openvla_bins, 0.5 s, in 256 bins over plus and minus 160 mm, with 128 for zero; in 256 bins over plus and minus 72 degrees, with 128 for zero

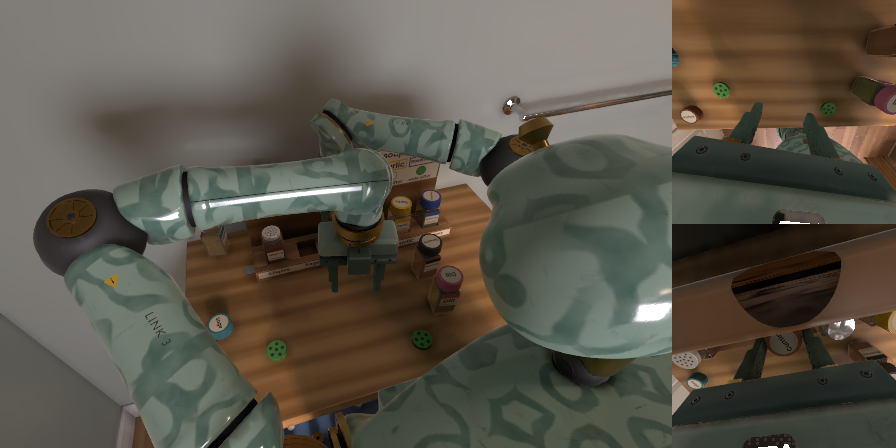R 6 -19 739, 2 72 69, 96 -22 19, 50. L 33 97 565, 2 73 69, 100 -3 1, 58. Base. Camera 609, -2 -72 -69

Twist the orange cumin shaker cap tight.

128 128 128 128 143 142 81 128 128 128 128 128 128 135 128 128 128
